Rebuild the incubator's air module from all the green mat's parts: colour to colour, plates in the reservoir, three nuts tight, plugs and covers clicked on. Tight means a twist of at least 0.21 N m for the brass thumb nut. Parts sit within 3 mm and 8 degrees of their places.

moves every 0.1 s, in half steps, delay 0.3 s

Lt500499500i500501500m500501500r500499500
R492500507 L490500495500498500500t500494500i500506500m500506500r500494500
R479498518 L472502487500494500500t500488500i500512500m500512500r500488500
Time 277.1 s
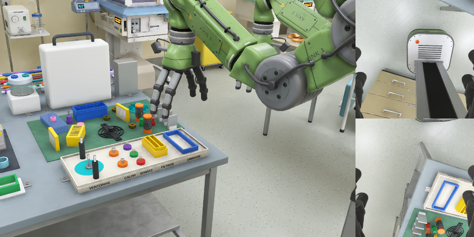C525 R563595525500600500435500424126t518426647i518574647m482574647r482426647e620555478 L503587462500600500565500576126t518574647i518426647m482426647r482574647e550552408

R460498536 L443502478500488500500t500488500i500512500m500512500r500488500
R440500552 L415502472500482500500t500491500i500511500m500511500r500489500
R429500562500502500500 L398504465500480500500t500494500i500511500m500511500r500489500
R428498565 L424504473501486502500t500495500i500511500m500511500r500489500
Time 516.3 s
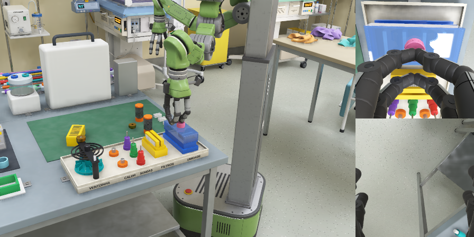C525 R480632752500600500466500406126t518426647i518574647m482574647r482426647e548594728 L503633532500600498550498413000t519504645i518496645m482495646r482504646e525590604

L500494500t500514500i500490499m500491498r500510498
L501490502t500523502i500475502m500476501r500524501
L500478506498502501500i500475503m500477502
L492468514m500482502
L465470539500506500500
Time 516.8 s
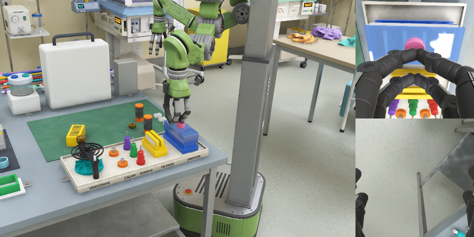C525 R480632751501600500466500406126t518426647i518574647m482574647r482426647e548594728 L502633532500600499550499413000t519508644i518497644m482494645r482505645e525589604

L434482565502512499500r500503500
L418504579502516499500
L415522583503516501500
L420536579503514501500
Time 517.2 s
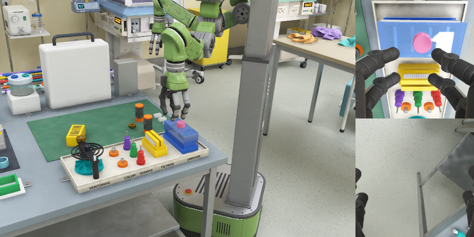C525 R480632751501600500466500406126t518426647i518574647m482574647r482426647e548594728 L499628536500600498548498412039t519528647i518473647m482472647r482527647e524587607

L428542570503512501500
L447538552503510503500
L468528533503506503500
L487516516
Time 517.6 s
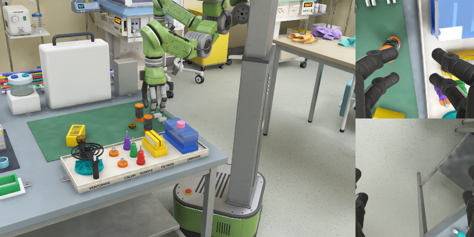C525 R480632751501600500466500406126t518426647i518574647m482574647r482426647e548594728 L481631554501600499537499407040t519528647i518472647m482472647r482528647e523591615

hold
L503500501
hold
L502502499
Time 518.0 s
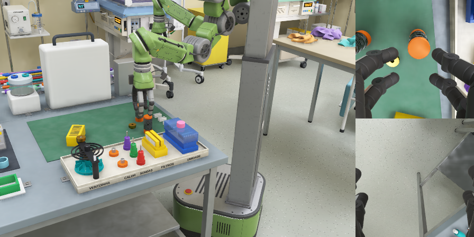C525 R480632751501600500466500406126t518426647i518574647m482574647r482426647e548594728 L472638562500600500533500406040t519528647i518472647m482472647r482528647e522595617

L504510494498500501500
L505520490
L504526492
L503526497
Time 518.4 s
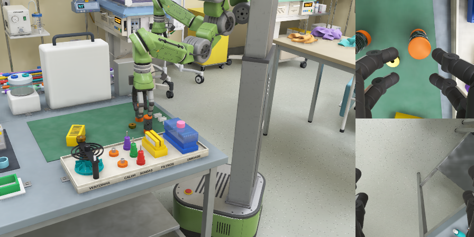C525 R480632751501600500466500406126t518426647i518574647m482574647r482426647e548594728 L472639562500600500533500406040t519528647i518472647m482472647r482528647e522595617

L502516499
L503504501
hold
hold
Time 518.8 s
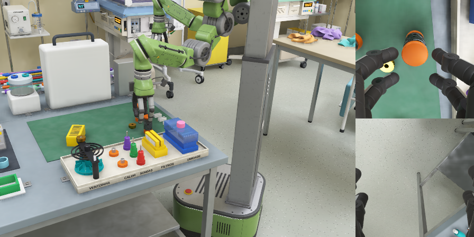C525 R480632751501600500466500406126t518426647i518574647m482574647r482426647e548594728 L473644560500600500533500406040t519528647i518472647m482472647r482528647e522598617

Lt500497500i500503500m500503500r500497500
Lt500491500i500508500m500508500r500491500
Lt500488500i500512500m500512500r500488500
Lt500489500i500512500m500512500r500488500
Lt500490496i500515495m500514495r500487495
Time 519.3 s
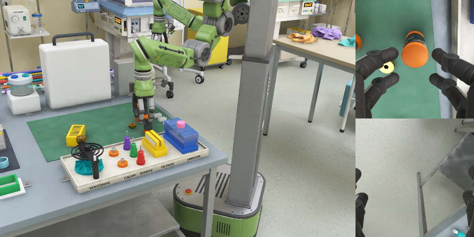C525 R480632751501600500466500406126t518426647i518574647m482574647r482426647e548594728 L473644560500600500533500406039t519528647i518472647m482472647r482528647e522598617

Lt500476487i500535481m500530483r500470483
Lt500465477i500550464m500541469r500459468
L502492499t500464478m500533475r500467475
L502486499t500461477i500552463m500533476r500467476
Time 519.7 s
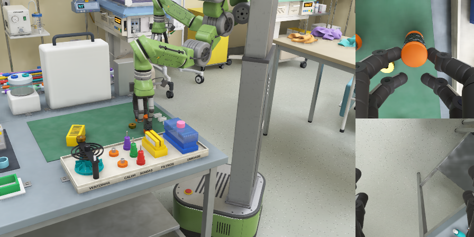C525 R480632751501600500466500406126t518426647i518574647m482574647r482426647e548594728 L473644560500600500533500406027t519520648i518478648m482485646r482515646e522598617

L503488501
L503494501
hold
hold
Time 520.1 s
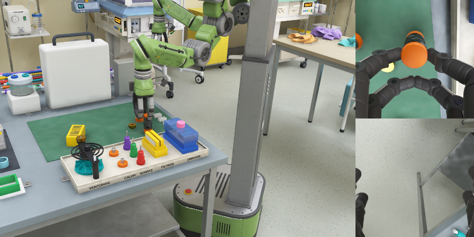C525 R480632751501600500466500406126t518426647i518574647m482574647r482426647e548594728 L473643560500600500533500406024t519519646i518479646m482495639r482505639e522598617

L499482485500502500500
L494462466500506500500
L486442439500510500500
L482430417500512500500
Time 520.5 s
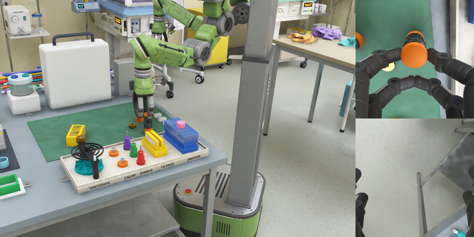C525 R480632751501600500466500406126t518426647i518574647m482574647r482426647e548594728 L473642560500600500533500405024t519519646i518479646m482495640r482505640e522598617

L478424401500514500500
L476424396500516500500
L476432389500516500500
L474446384501518502500
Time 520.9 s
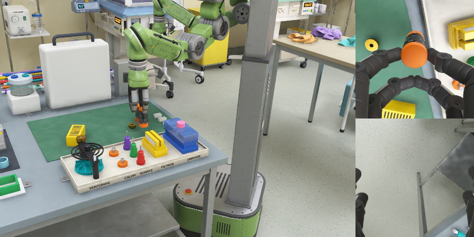C525 R480632751501600500466500406126t518426647i518574647m482574647r482426647e548594728 L469629545500600500525500403024t519519646i518479646m482495640r482505640e515589606

L473472382499518503500
L473500382499518503500
L476538396499516503500
L481570415497512503500
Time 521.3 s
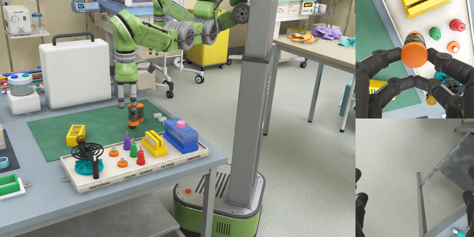C525 R480632751501600500466500406126t518426647i518574647m482574647r482426647e548594728 L462617520500600502512502401024t519519646i518479646m482495640r482505640e504574585

L489574448495508504500
L495558476
L500534494
hold
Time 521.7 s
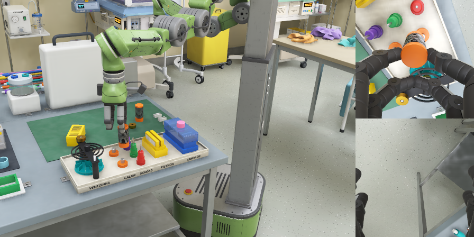C525 R480632751501600500466500406126t518426647i518574647m482574647r482426647e548594728 L457627499500600504501504400024t519519646i518479646m482495640r482505640e496566565

hold
hold
hold
hold
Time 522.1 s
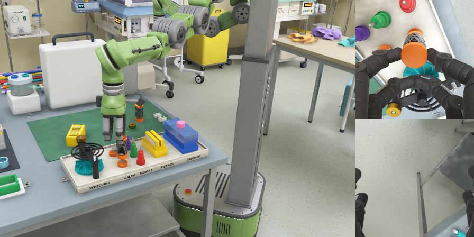C525 R480632751501600500466500406126t518426647i518574647m482574647r482426647e548594728 L457633497499600502500502400024t519519646i518479646m482495640r482505640e495568563

L503502503
L503504503
L503506503
L503506503
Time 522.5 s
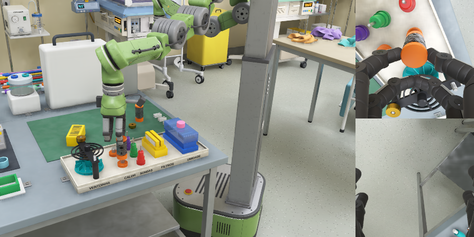C525 R480632751501600500466500406126t518426647i518574647m482574647r482426647e548594728 L457633497499600502501502400024t519519646i518479646m482495640r482505640e496568564

L503510503
L503510501
L503510501
L503510501
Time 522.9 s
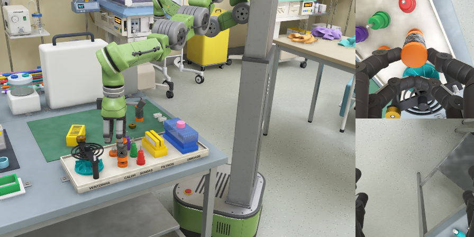C525 R480632751501600500466500406126t518426647i518574647m482574647r482426647e548594728 L457635498499600502500502400024t519519646i518479646m482495640r482505640e496569564

L503510503
L504512505
L504518505t499463478i501552462r500467475
L504524505
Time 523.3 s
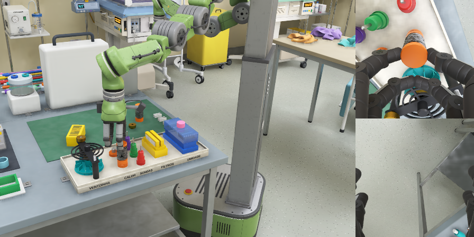C525 R480632751501600500466500406126t518426647i518574647m482574647r482426647e548594728 L457638497499600502501502400024t519519646i518479646m482495640r482505640e495570564

L504530505
L504534505t500462477i500552464
hold
hold
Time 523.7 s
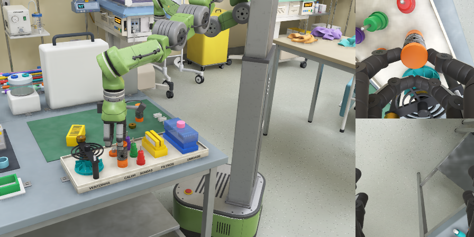C525 R480632752501600500466500406126t518426647i518574647m482574647r482426647e548594728 L457638497499600500501500400024t518519645i518479646m482495640r482505640e495570563

hold
L503514503t500479492i500531487m500518490r500481490
L501500502500500500500t500501500i500501500m500501500r500499500
L500498500i500499500m500499500r500501500
L503498501t500501500
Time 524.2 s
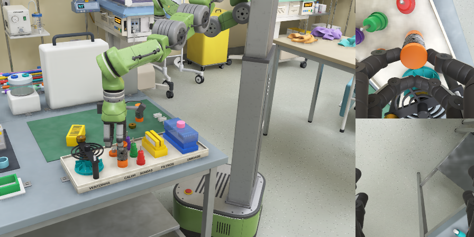C525 R480632752500600500466500406126t518426647i518574647m482574647r482426647e548594728 L457638498499600500501501400024t518519645i518479646m482495640r482505640e495569563

L503496503t500502500i500500499m500499499r500501499
L503492503t500503500i500500499m500499500r500502500
L503476501t500509500i500495500m500486503r500514503
L498458507i500493500m500483504r500517504
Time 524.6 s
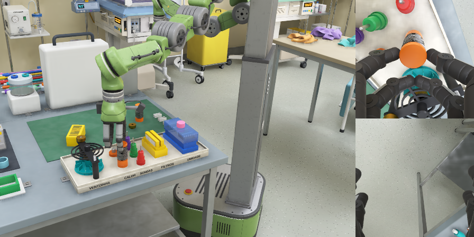C525 R480632751501600500466500406126t518426647i518574647m482574647r482426647e548594728 L457638497500600501501501400029t518521646i518475646m482493641r482507641e495570564

L483452540500502500500t500505501i500495501m500483505r500516505
L466458576500504500500t500500501i500499501m500489503r500511503
L454474605500504500500
L446492618502504499500i500502500
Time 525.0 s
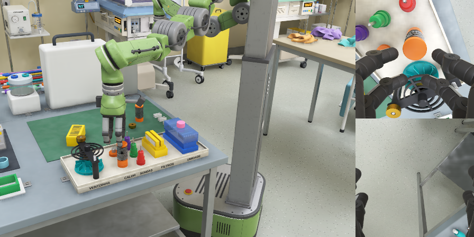C525 R480632751501600500466500406126t518426647i518574647m482574647r482426647e548594728 L456632499499600500501500400042t518529646i518471646m482481644r482520644e495570565

L443502622502504499500m500498500r500502500
L444504619502504499500
L445506621502504499500
L445506621502504499500t500501500
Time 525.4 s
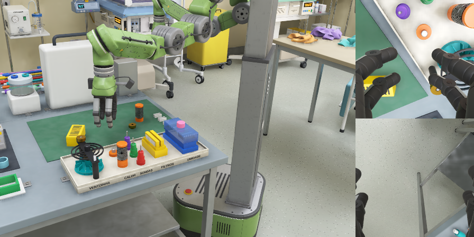C525 R480632752501600500466500406126t518426647i518574647m482574647r482426647e548594728 L445628522499600499497499400041t518528647i518471647m482473646r482527646e494577579

L445508621502506499500
L445512621
L447514616502504499500
L450516606502504499500
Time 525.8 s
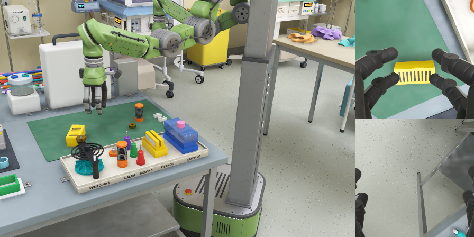C525 R480632751501600500466500406126t518426647i518574647m482574647r482426647e548594728 L433629548500600499494499400041t518528647i518471647m482472646r482528646e492584594

L462512582
L476506556503502501500
L491502527
hold
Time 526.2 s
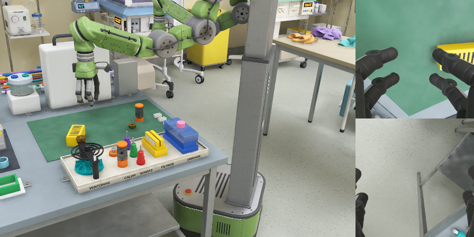C525 R480632751501600500466500406126t518426647i518574647m482574647r482426647e548594728 L421633572500600500491500400041t518529647i518471647m482472646r482528646e488588605

L503498501
hold
hold
B495504500
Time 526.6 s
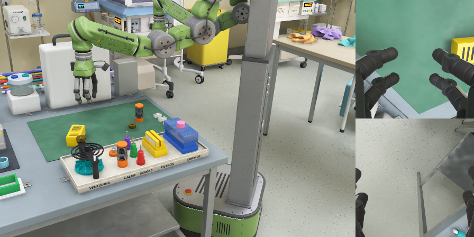C525 R480632751501600500466500406126t518426647i518574647m482574647r482426647e549594728 L419633577500600501491501400041t518529647i518471647m482472646r482528646e487588608

B487512500
B478522500
B469530500
B462536500
B458540500
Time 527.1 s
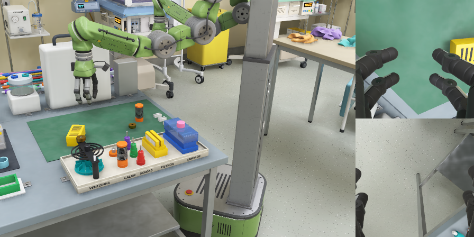C525 R481633750501600499466500406126t518426647i518574647m482574647r482426647e550594725 L420633575500600500491500400041t518529647i518471647m482472646r482528646e489589605

B456543500
L499500503 B456543500
B458541499
B461538499
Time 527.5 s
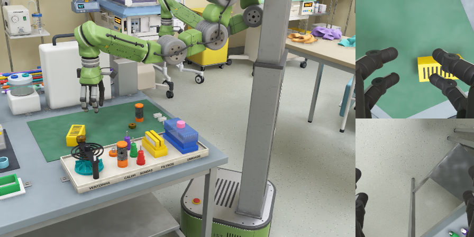C525 R491632729500600500466500406126t518426647i518574647m482574647r482426647e560594705 L430633554500600501491501400041t518529647i518471647m482472646r482528646e499589586

B466533500
B472526500
B480519500
B490510500
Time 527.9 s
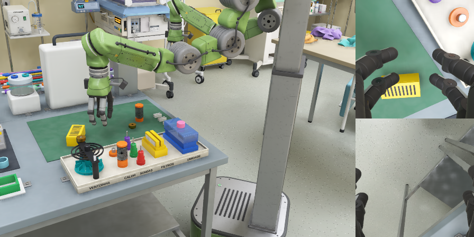C525 R503632705501600500466500406126t518426647i518574647m482574647r482426647e571594682 L441634531500600501490501400041t518529647i518471647m482472646r482528646e510588562

hold
hold
hold
hold
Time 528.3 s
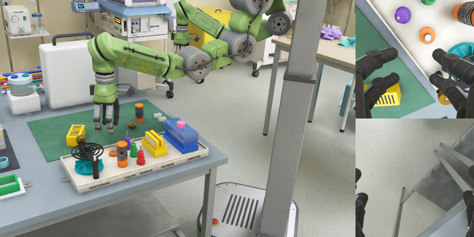C525 R509631693500600500466500406126t518426647i518574647m482574647r482426647e577594671 L448633519500600501491501400041t518529647i518471647m482472646r482528646e515589551

hold
hold
hold
hold
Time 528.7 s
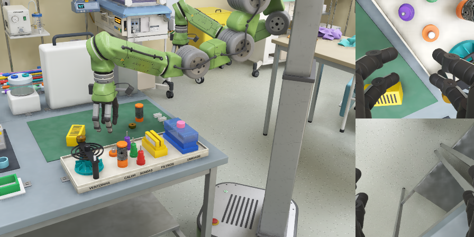C525 R508632695501600500466500406126t518426647i518574647m482574647r482426647e577594671 L446634521500600500490500400041t518529647i518471647m482472646r482528646e515589551

hold
hold
L507496519500504500500
L513494540500510500500
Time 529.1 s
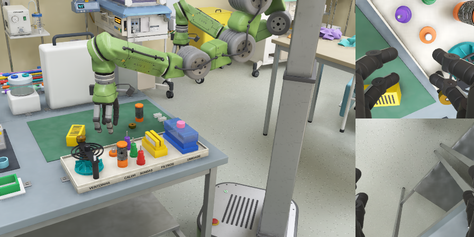C525 R508632694501600500466500406126t518426647i518574647m482574647r482426647e577594671 L447634520500600501491501400041t518529647i518471647m482472646r482528646e515589551

L519492570500518500500
L523492596500524500500
L527494612500526500500
L529496617500528500500
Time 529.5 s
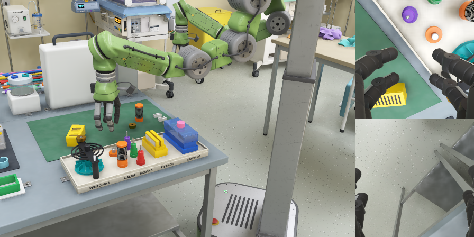C525 R508632694501600500466500406126t518426647i518574647m482574647r482426647e577594671 L448633524500600501487501401041t518529647i518471647m482472646r482528646e517589553

L527500618500530500500
Re498502501 L527506618502530499500e535500542
Re498504501 L529512617501530497500e533498537
L528516616502530499500e530510534
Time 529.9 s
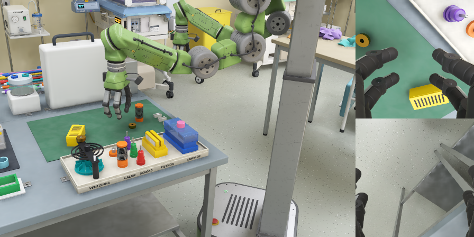C525 R508632695501600500466500406126t518426647i518574647m482574647r482426647e577594671 L453632547499600500468500405041t518529647i518471647m482472646r482528646e525592564

L527520612502528499500e524516530
L523518602500524500500e516512526
L517514575500518500500
L514512548502512499500
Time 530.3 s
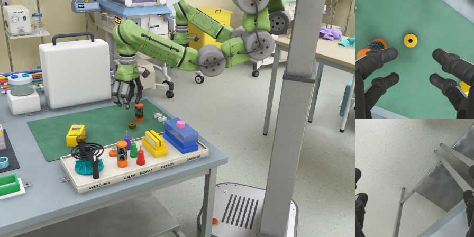C525 R508632694501600500466500406126t518426647i518574647m482574647r482426647e577595671 L459634573500600499447499415041t518529647i518471647m482472646r482528646e533593572

L506506523
L502502506502502499500
hold
hold
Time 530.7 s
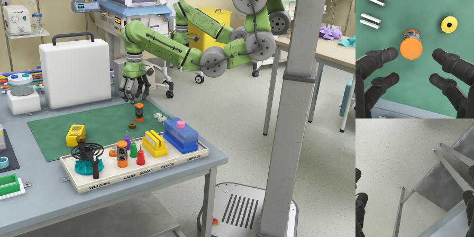C525 R508632695501600500466500406126t518426647i518574647m482574647r482426647e577595671 L463638590500600499436499424041t518529647i518471647m482472646r482528646e536595577

hold
hold
hold
L501498497
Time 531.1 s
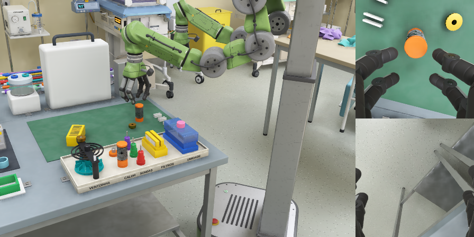C525 R508632695501600500466500406126t518426647i518574647m482574647r482426647e577595671 L463638591500600500435500424041t518529647i518471647m482472646r482528646e536596577

hold
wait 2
L504512499
L503526497501502502500
L503528497
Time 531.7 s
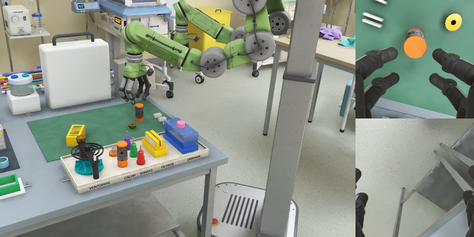C525 R508632695501600500466500406126t518426647i518574647m482574647r482426647e577595671 L463638590500600500435500424041t518529647i518471647m482472646r482528646e536596577

L502520499
L502510499
L503504501
hold
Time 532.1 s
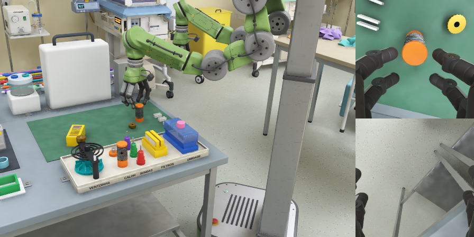C525 R508632695501600500466500406126t518426647i518574647m482574647r482426647e577595671 L463643590500600500434500425041t518529647i518471647m482472646r482528646e537598576

hold
Lt500497500i500503500m500502500r500498500
L502498499t500491500i500508500m500508500r500492500
Lt500488500i500512500m500511500r500488500
Lt500488500i500512500m500511500r500488500
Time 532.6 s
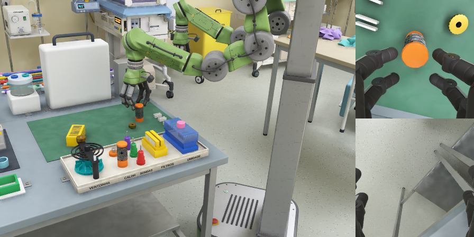C525 R508632695501600500466500406126t518426647i518574647m482574647r482426647e577595671 L463644590500600500434500425041t518529647i518471647m482472646r482528646e537599576

Lt500494498i500510497m500508498r500492498
Lt500479490i500531485m500526487r500475487
Lt500467480i500547468m500540473r500461472
Lt500463477i500550464m500538471r500462471
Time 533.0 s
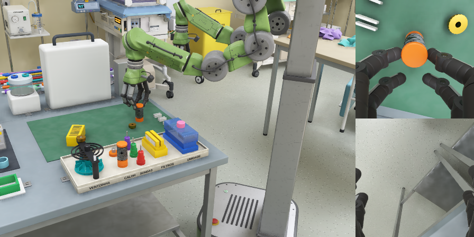C525 R508632695501600500466500406126t518426647i518574647m482574647r482426647e577595671 L463644590499600500434500425027t518521648i518477648m482482646r482517646e537599576

Lt500460476i500552463m500533476r500467476
L502492499t500461477
L502486499m500532477
L502488499
